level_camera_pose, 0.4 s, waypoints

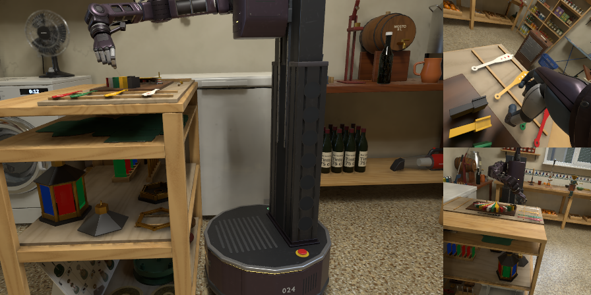R -346 26 1073, 15 99 6, 32 1 -95, 25, tips 13 14 90, 13 65 92, 5 37 62, -8 34 56, -18 33 50. Base. Camera 944, -1 27 96, 100 2 0
R413507518515599506532501405025t500500500i500500500m500500500r500500500l500500500 B500500500

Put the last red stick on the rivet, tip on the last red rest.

R413506519515599506532501405025i500501500r500500499l500500499 B503523501
